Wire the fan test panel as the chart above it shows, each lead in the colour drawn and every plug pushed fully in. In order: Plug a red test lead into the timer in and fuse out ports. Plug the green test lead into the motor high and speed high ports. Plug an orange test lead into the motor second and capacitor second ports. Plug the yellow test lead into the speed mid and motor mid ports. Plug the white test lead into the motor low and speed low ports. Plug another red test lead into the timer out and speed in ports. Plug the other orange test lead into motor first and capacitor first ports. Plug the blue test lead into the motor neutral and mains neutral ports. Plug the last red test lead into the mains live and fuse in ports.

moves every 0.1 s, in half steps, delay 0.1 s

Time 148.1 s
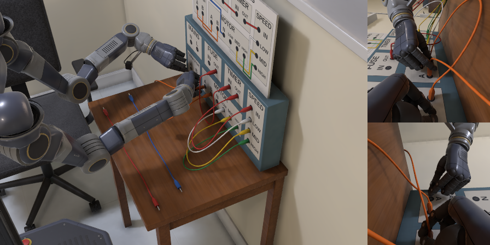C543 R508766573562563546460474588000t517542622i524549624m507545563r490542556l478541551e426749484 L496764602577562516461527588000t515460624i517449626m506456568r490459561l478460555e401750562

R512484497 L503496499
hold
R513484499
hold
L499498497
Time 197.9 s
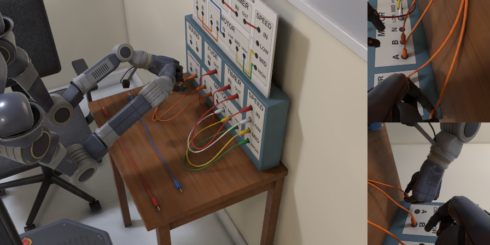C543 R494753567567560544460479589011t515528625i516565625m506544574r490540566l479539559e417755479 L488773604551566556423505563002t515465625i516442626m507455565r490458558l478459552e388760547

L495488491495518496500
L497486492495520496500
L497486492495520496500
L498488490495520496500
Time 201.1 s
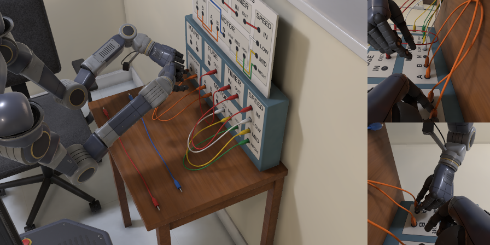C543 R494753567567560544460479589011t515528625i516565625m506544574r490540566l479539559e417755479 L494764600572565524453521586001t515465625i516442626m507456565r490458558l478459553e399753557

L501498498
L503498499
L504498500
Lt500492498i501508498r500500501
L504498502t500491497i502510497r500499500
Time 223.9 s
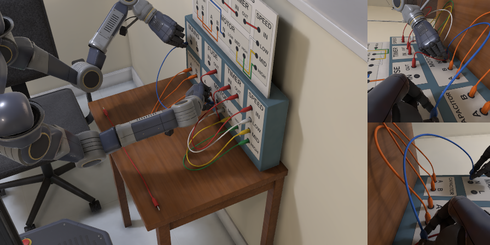C543 R516764553565565540461482590000t516536625i516559626m507544564r490543558l479541552e424747487 L495733598569567527463500593001t516465624i516442626m506455565r490458558l479459552e413739562

R504498502 L503500497
R504498502t500510497i502490497 L505500498
R504498500t500512496i502488496m500501499r500500499 L504500500i501509497
R506498501t499513496i502487496l500501499 L504498502t499491497i502511496m500500499r500499499
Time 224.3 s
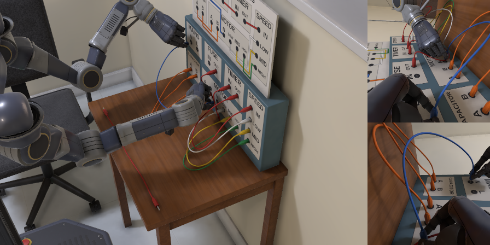C543 R516764553565565540461482590000t517536625i516559626m507544564r490543558l479541552e425747487 L495733598569567527463500593001t516465624i516442626m506455565r490458558l479459552e413739563

Rt499515495i502485495 L506500502t499489497i502513496l500499499
R506500502t500516494i503484494m500500499r500501499 L506500501t499488496i502513495
R508500501t500517494i503483494 L506500501t499486495i502515494m500500499
R509500500 L508502501t499485495i503516494r500500499
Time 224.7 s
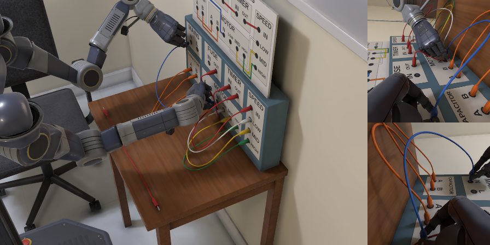C543 R517764553565565540461482590000t517537625i516559626m507545563r490543556l478542551e425747488 L496733598569567527463500593001t516465624i516443626m506455564r490457557l478458551e414738563

hold
R504502500
hold
hold
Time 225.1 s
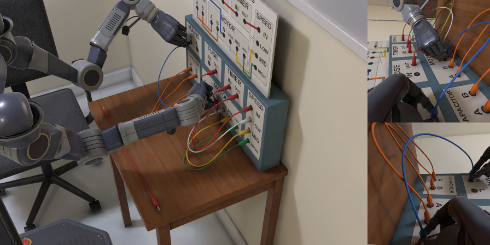C543 R517764553565564541461482590000t517537625i516559626m507545563r490543556l478542551e426746488 L496733599569567527463500593001t516465624i517443626m506455563r490457556l478458551e414738563

hold
hold
R506500501t500519493i503481493 L504500500t499482494i502518493
R509500500t500521492i503479492 L506502502t500480493i503520492
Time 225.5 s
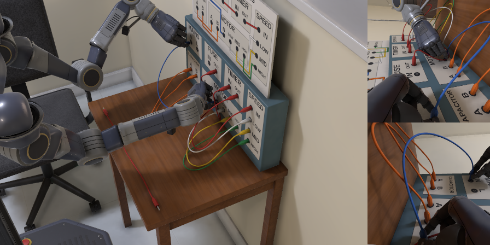C543 R517764553565564541461482590000t517537625i516559626m507545563r490543556l478542551e426746488 L496733599569567527463500593001t516465624i517443626m506455563r490457556l478458551e414738563

R509500500 L507502503i504520491
R513502501i504479491 L509502504i503521491
R514502502 L509504500
R514500504 L510504498t505482493
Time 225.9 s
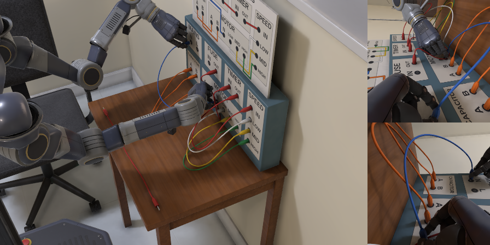C543 R518764553564565541461482590000t518537625i516558626m507545563r490543556l478542551e427746488 L497733600569567527463500593000t512463624i521444626m506455563r490457556l478458551e414737564

R516500503 L513504499
R516502503 L512502503t508481493
R519502502 L511502505
R519502502 L511504505
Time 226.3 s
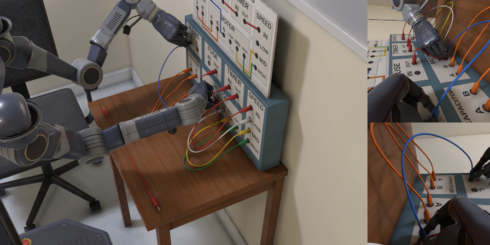C543 R518764554564565541461482590000t519536625i517558625m507545563r490543556l478542551e427745488 L498733599569567527463500593000t515464624i519444626m506455563r490457556l478458551e414737564

R521502502 L511506505
R518502503 L512508503
hold
hold
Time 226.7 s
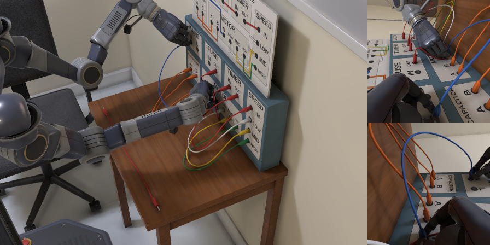C543 R519763554564565541460482590000t519536625i517557625m507545563r490543556l478542551e428745488 L498732600569567527463500593000t517464624i518444625m506455563r490457556l478458551e415736564

L510508502i501518492
Lt501485495i501514494
R511502500t498515494i502486495m500500502r500499501l500499501 L506508501t500495499i500505499
R507502499t497503498i500497499m500500505r500499504l501499502 L503508499t500501500i501499500
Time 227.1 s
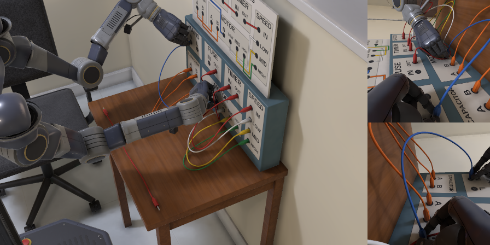C543 R519763554564565541461482590000t519536625i517558625m507545563r490543557l478542551e428745488 L498732600569567527463500593000t518465624i518444625m506455563r490457556l478458551e415736564

R498504495t496495499i498505500m500497508r500496507l501498507e488502502 L493510495501498498500t499502500i500498500
R485504489501500498500t496494500i498506500m499499508r500498507 L484510491502494496500t500503500i501497500
R472504488501498498500t497494500i498506500r500499505 L472506488502494496500t500503500i500496500
R467500486501498498500m500501503r500500502l500500502 L467498486502496496500t500504500i499495500m500501505r500501502l501502502
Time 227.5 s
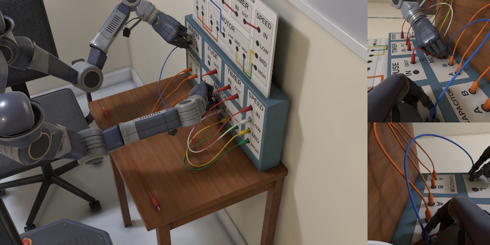C543 R518765553565564541461482590007t515531624i515563625m506543572r490540564l479540558e426746488 L497734599569566530460500592005t517468624i519441626m506455563r490457556l478458551e413739562

R476496490501498498500t500499500i500501500m500500502r500500502 L477496488t498502500i497496500m500500506r500502506l501503503
Ri500499500 L492498494501498498500m500500506r500502506l500502505
Rl500499501 Lm500500502r500501502
Lm500500502r500500502l500500502
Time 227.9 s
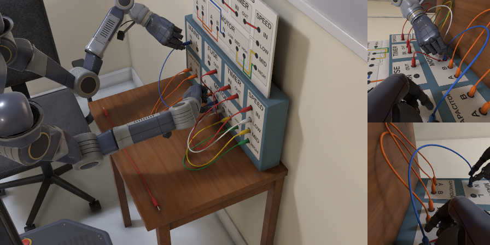C543 R514764551565564542459482590010t515529624i515564626m506543574r490540566l479539559e422749486 L493734598570564532459500591010t515471624i516437626m506456569r490460562l478461556e410743560

Lm500500502r500500502l500500502
hold
R496498498 L496496498m500500502r500500502l500500502
R496498498 Lm500500502r500500502
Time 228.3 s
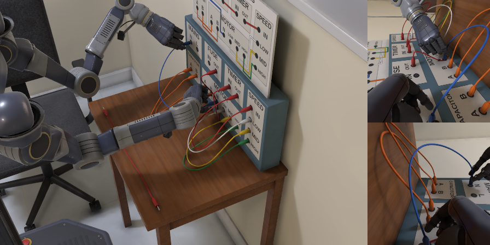C543 R514764551565564542459483590010t515529624i515564626m506543574r490540566l479539560e422749486 L493734598570564532459500591009t515471624i516437626m506456571r490460564l478461558e410743560

Lr500500502l501500502
Lm500500502
hold
Lm500501501
Rt500505500i501494500 Lt500495500i500506500
hold
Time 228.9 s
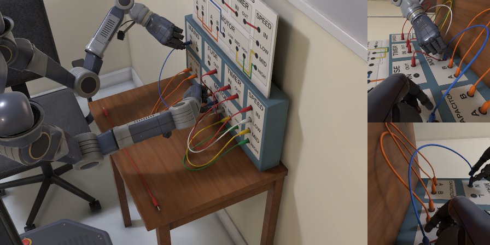C543 R514764551565564542459483590009t515530624i515564626m506543574r490540566l479539560e422749486 L493734598570564532459500591009t515470624i516437626m506456574r490460566l479461560e410743560

Rt500505500i501494500 Lt499495500i500506500
Rt500504500i500494500 Lt500495500i501506500
Rt500504500i500494500 Lt500495500i501506500
Rt500504500i501494499 Lt500497500i500502499
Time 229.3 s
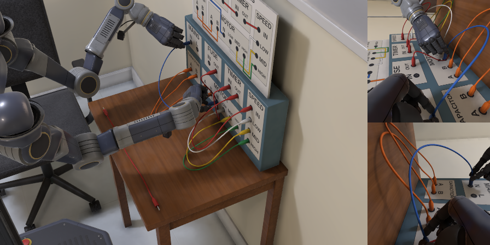C543 R514764551565564542459483590000t515536624i516556626m506543574r490540566l479539560e422749486 L493734598570564532459500591000t515465625i516443626m506457574r490460566l479461560e410743560

R501498498i500499499 L500498500t500493497i501509496m500500499r500500499l500500499
R504500500t500507498i501491497m500500499r500500499l500500499 L504498502t501485494i503516493m500500497r500500497l500500497
R508500501t501513495i502484494m500500497r500500497l501500497 L506500502t502479491i504521490
R510498502t502519492i504478491 L507500503t502479492i504521491m500500497r500500497l501500497
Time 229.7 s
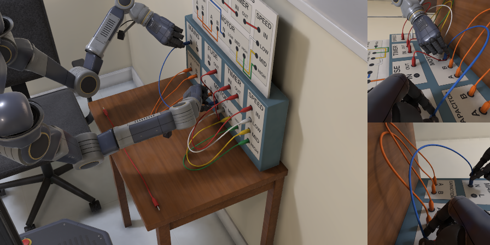C543 R514764552565564542459482590000t516537624i516554626m506543573r490540565l479539559e423748486 L493734598570564532459500591000t515463624i517446626m506457572r490460563l479461557e411743560

R513498501t501520492i504478491m500500497r500500497l501501497 L509500504m500500497r500500497l501499497
R515498500t501520492m500500497r500500497l501501497 L513500506502500501500m500500497
R518498499501502498500m500500497r500500497 L515500506i504521491m500500497r500500497l500500498
R520498500m500500497r500500497l500500498 L514500508500500500500m500500497l500500498
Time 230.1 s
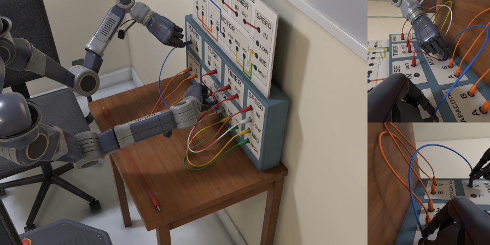C543 R514764552564564542459483589000t517537624i517553626m506543569r490540561l479540555e424748487 L493733598570564531459500591000t516463624i516446626m506456568r490460560l479460554e411741561

R522498501 L514500508m500500497r500499497l500500498
R523498503m500500497r500501497l500500498 L517500507
R522498505 L517502505m500500497r499499498l500499499
R524500504m500500497l500501498
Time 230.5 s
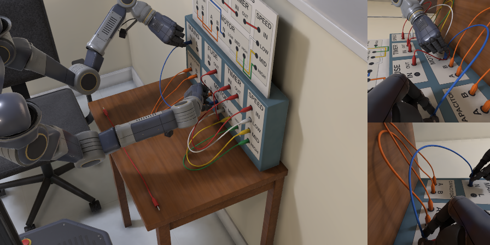C543 R514764552564564542459483589000t517537624i517553626m506543566r490540558l479540553e424747487 L495733598570565531459500591000t516463624i516446626m507456565r491459558l479460552e412741561

Rm500501498r499501498 L514504508
R528500501 L515502511m500499499r500499499l500499499
R530500500
R530498502t500521492m500501499r500502499l500501499 L516500509
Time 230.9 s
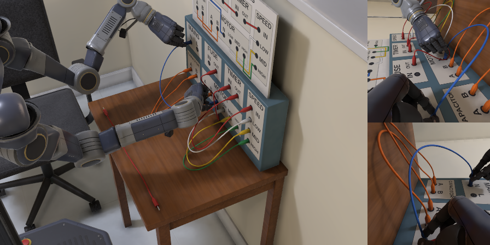C543 R515764552564564542458483589000t518537624i517552626m506544564r490541556l479541551e425747487 L495733598570565531460500592000t517463624i516446626m507456563r490458557l478459551e412740562

L518500510
hold
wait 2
R526500505
R527500507
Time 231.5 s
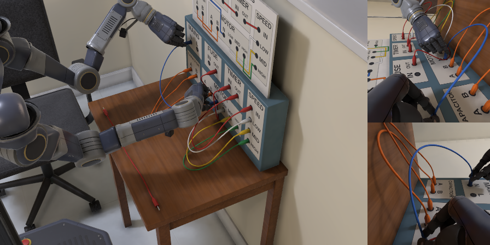C543 R515764552564564542458483589000t518536624i517552626m506545563r490543556l478542551e425747487 L495733598569565531460500592000t517463624i516446626m507455563r490458556l478458551e412740562

R527502507
R525502507
R527504507
hold
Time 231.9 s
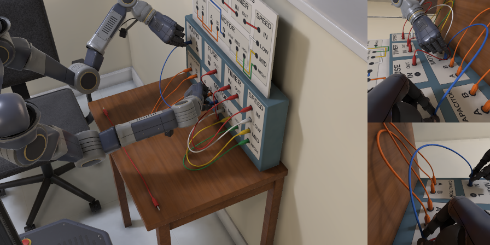C543 R515764552564564542459483589000t518536624i517552626m506545563r490543556l478542551e425747487 L495733598569565531460500592000t517463624i516446626m507455563r490458556l478458551e412740562

R528500506
R527498507
hold
R528502506
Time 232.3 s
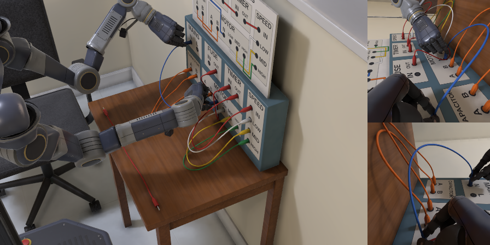C543 R515763552564564542459483589000t519536625i517552626m506545563r490543556l478542551e425747487 L495733598569565531460500592000t517463624i516446626m507455563r490458556l478458551e412740562

hold
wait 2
R526502505t498519493i502482492m500500501r500500501l500500501
R523502503t497509497i500494497m500499505r500499502l501498502
R515504500t496498499i498507499m500500506r500498505l501498505
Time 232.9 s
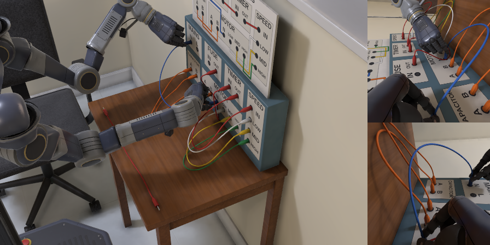C543 R515763552564564542459483589000t519536625i519552626m506545564r490543557l478541551e425747487 L495733598569565531460500592000t517463624i516446626m507455563r490458556l478458551e412740562

R507504499t495494500i497511500m500498508r500498508l501498507
R499504497t496493500i498511500m500499507l500499506
R487506494i498508500m500499504r500499505
Rt500498500i499503500m500500502r500500502l500500502
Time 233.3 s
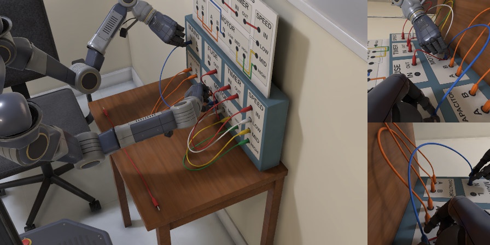C543 R514764551565563542460483590009t515530624i515564625m506543573r490540565l478539559e423749486 L495733598569565530460500592000t518463624i517446626m507455563r490458556l478458551e412740562

R498500499i499500500
Ri500499500e497496507
Rt500501500i500499500
hold
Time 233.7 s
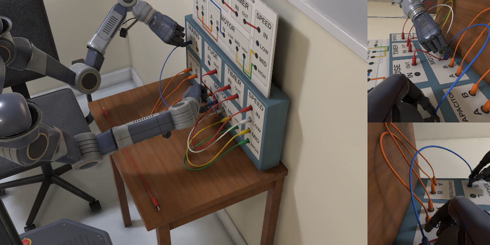C543 R513764551565563542460482590010t515529624i515564625m506543574r490541566l479539560e422748487 L495733598569565530460500592000t518463624i517446626m507455563r490458556l478458551e412740562

R502502501
hold
R502504501
R506506502
R506506502
hold
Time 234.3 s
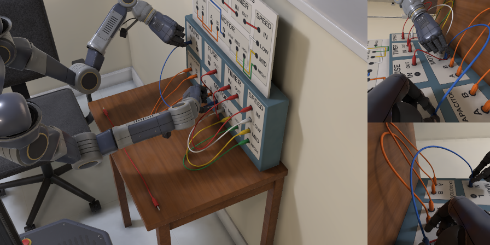C543 R514764551565563542460483590009t515530624i515564625m506543574r490541566l479539560e423748487 L495733598569565530460500592000t518463624i517446626m507455563r490458556l478458551e412740562

hold
Rt500504500i500495500
hold
R502500501t500504500i501494500
Rt500504500i501494500
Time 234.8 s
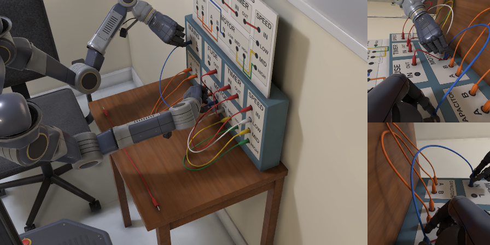C543 R514765552565563542460483590005t515533624i515561626m506543574r490541566l479539560e423748487 L495733598569565530460500592000t518463624i517446626m507455563r490458556l478458551e412740562

Rt500504500i501494500
R502502501t500504500i501494500
R504502502t500502500i500498500
R507502503t500505498i501493497l500500499
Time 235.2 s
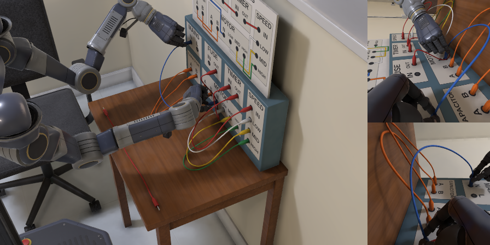C543 R514764552565563542460483590000t515536625i516555626m506543574r490541566l479539560e423748487 L495733598569565530460500592000t518463624i517446626m507455563r490458556l478458551e412740562

R510500502t501512495i502487494m500500497r500500497l501500497
R513500501t502522492i504479491
R515498500t502523492i504478490m500500497r500500497l501501497
R517496501m500500497r500500497l501501497
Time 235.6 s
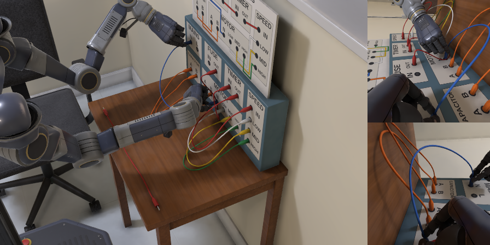C543 R514764552565564542459483590000t516537624i516553626m506543571r490541563l479539557e424748487 L495733598569565530460500592000t518463624i517446626m507455563r490458556l478458551e412740562

R520496500m500500497
R522496501m500500497r500500497l500500498
R523496503
R522496505m500500497r500501497l500500498
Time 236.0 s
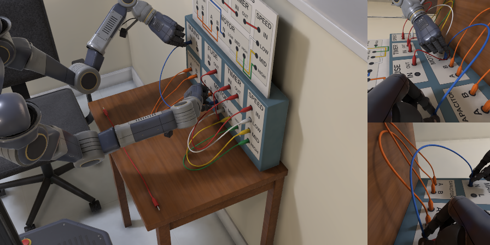C543 R514764552564564542459483589000t517537624i517553626m506543568r490541560l479540554e424747487 L495733598569565530460500592000t518463624i517446626m507455563r490458556l478458551e412740562

R524498506
R524500504m500500497r500501498l500501498
R526498500
R529498499m500501498r499501498
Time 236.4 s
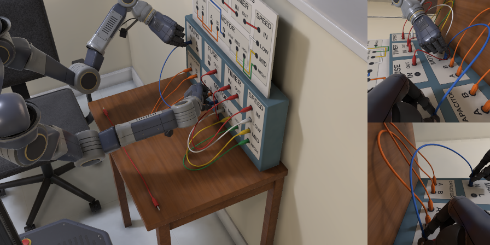C543 R515764552564564542459483589000t518537624i517553626m506543565r490541558l479540552e425747487 L495733598569565531460500592000t518463624i517446626m507455563r490458556l478458551e412740562

R528496501
Rm500501499r499501499l500501499
R528496501
hold
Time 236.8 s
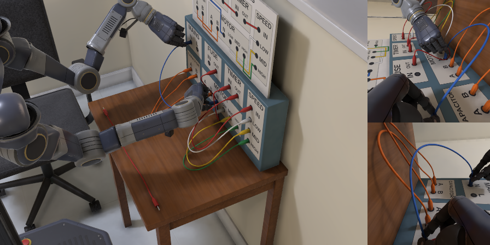C543 R515764552564564542458483589000t518537625i517553626m506545563r490542556l478542551e425747487 L495733598569565530460500592000t518463624i517446626m507455563r490458556l478458551e412740562

hold
R521500502i503478491r500501500 L508502506r500499500
R513502501t499515495i502486494m500500502r500500502l500499501 L499504502t499486495i502514494m500500502r500500501l500501501
R505500498t497501498i499501498m500499507r500498507l501499503 L492500499t498499498i500500498m500501504r500501504l500501503
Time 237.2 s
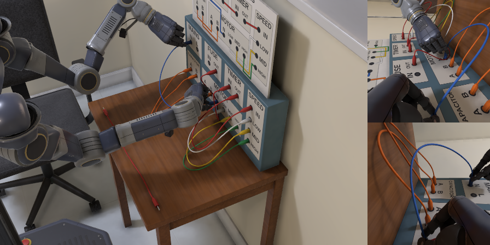C543 R515764552564564542459483589000t518537625i518553626m506545563r490543556l478542551e424747487 L494733598570565531459500591000t517463624i516446626m507455563r490457556l478459551e412741561

R496492494t497492500i497514500m500499507r500498505l501498507 L485490494t498508500i499490499m500501509r500501506l501502507
R483474484t498491500i498512499r500498507l501499505 L471472485t499509501i499489500m500501505r500501505
R465460474t498491501i498511500m500500502r500499505 L457458479t499509501i499490500r500500502
R447462471t499496500i499503500m500500502r500499503l500500502 L447460473t500504500i499496500m500500502r500500502l500500502
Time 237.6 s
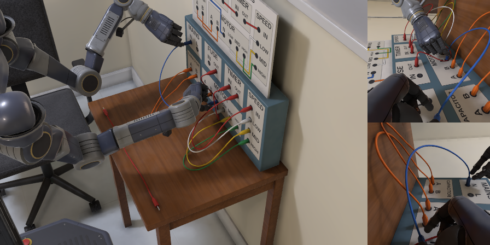C543 R512760549565563542460483590011t515529624i515565625m506544570r490540565l479540557e421750485 L489728596570564531459500591010t515471625i515435625m507457570r490459562l479461558e411742561

R440472468t500499500m500500502r500500502e461522483 L439470469t500501500m500501503r500500502l500500502e492512488
R436484468t500501500i500499500m500500502l500500502e456524476 L435484470m500500502e487518484
R433492469m500500502e456528466 L434492471m499500502r500500502e482522486
R444496474i500499500m500500502 L444496474r500501501e483518488
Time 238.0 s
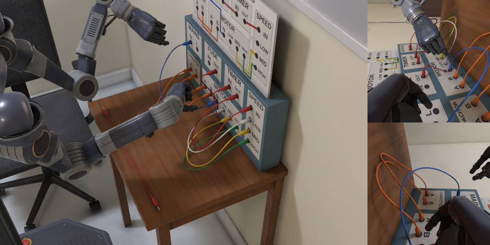C543 R497755543565563542460483590012t515528624i515566625m506543573r490540567l478540559e410756479 L475724590570564532459500591012t515472625i515434625m507457573r490459565l479461560e408746558

R459496480l501499501 L459496480r500501501
R479498489 L479498489m500499501
L493500495
hold
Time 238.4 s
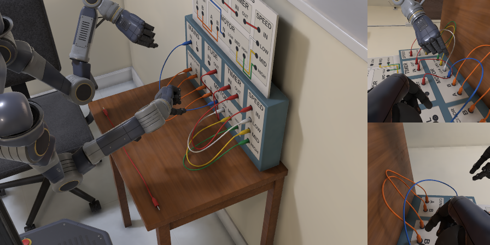C543 R492755540565563542460483590012t515528625i515566626m506543574r490540567l479539560e407758475 L470724587570564532459500591012t515472625i515434625m506457574r490460566l479461560e406748557

R498498499
hold
hold
R497498497
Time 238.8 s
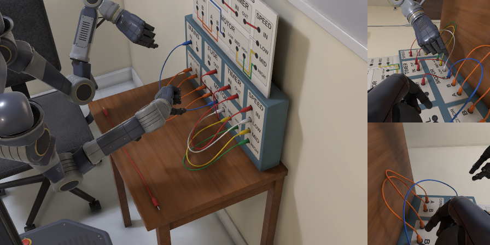C543 R492755540565563542460483590012t515528625i515566626m506543574r490540567l479539560e407758475 L470724587570564531459500591012t515472625i515434625m506456574r490460566l479461560e406748557

R495496496
hold
hold
hold
R479494489
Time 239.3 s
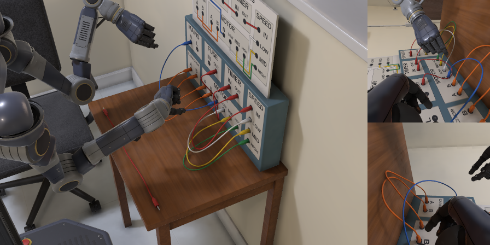C543 R491755540565563542460483590012t515528625i515566626m506543574r490540567l479539560e407759475 L470724587570564531459500591012t515472625i515434625m506456574r490460566l479461560e406748557

R457490479
R435488470501498503500
R429488467
R463504480501498503500
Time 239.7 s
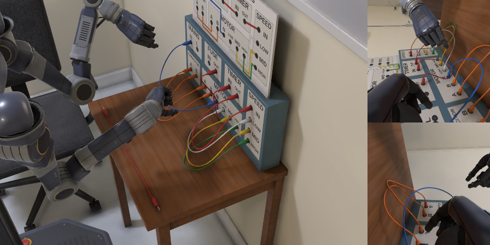C543 R481753535564564542459482589012t515528625i515566626m506543574r490540567l479539560e401763463 L470724587570564531459500591012t515472625i515434625m506456574r490460566l479461560e406748557

R509520500503498503500e499500506
R553518519
R577506533501500503500
R586498537
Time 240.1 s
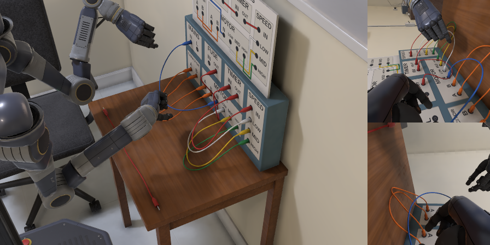C543 R483755535563564544459480589012t515528625i515566626m506543574r490540567l479539560e402762467 L470724587570564531459500591012t515472625i515434625m506456574r490460566l479461560e406748557

R584496537
R581498535e561454561
R576498531e559454550
R561496526e549464532
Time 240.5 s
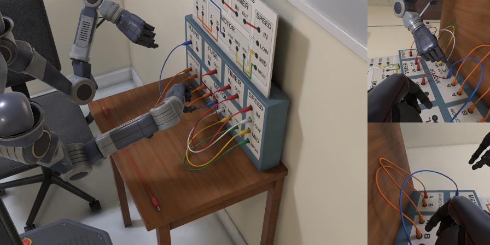C543 R504755545562565544459480589012t515528625i515566626m506543574r490540567l479539560e418751485 L470724587570564531459500591012t515472625i515434625m506456574r490460566l479461560e406748557

R543498516e538474519
R521498507
hold
hold
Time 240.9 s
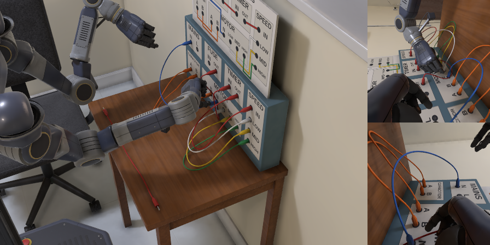C543 R512755549562565544459480589012t515528625i515566626m506543574r490540567l479539560e423747488 L470724587570564531459500591012t515472625i515434625m506456574r490460566l479461560e406748557

R505512504502500501500
R513524510
R519526512
R519524512
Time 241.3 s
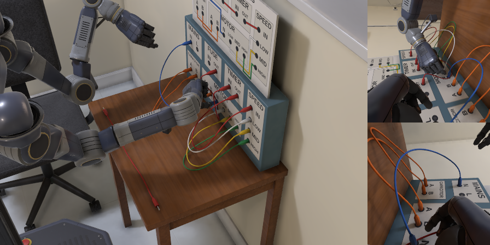C543 R514759550562565544459479589012t515528625i515566626m506543574r490540567l479539560e425747488 L470724587570564531459500591012t515472625i515434625m506456574r490460566l479461560e406748557

R514522513
R513520510
R507512505
hold
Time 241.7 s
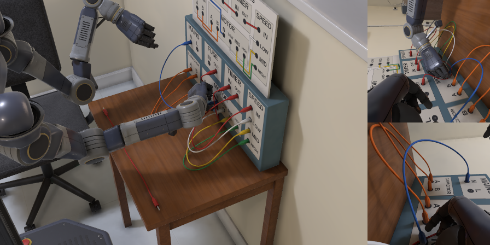C543 R518763553562565544459479589012t515528625i515566626m506543574r490540567l479539560e427745488 L470724587570564531459500591012t515472625i515434625m506456574r490460566l479461560e406748557

R498498499
hold
Rt500504500i500495500
Rt500505500i501494500
Rt500505500i501494500
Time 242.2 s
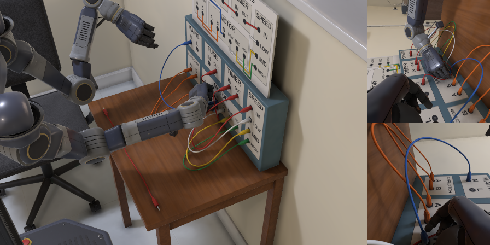C543 R518764553562565544459479589009t515530625i515564626m506543574r490540567l479539560e427745488 L470724587570564531459500591012t515472625i515434625m506456574r490460566l479461560e406748557

Rt500505500i501494500
Rt500505500i500494500
Rt500501499i500497499
Rt501510497i502489496m500500499r500501498l500500499
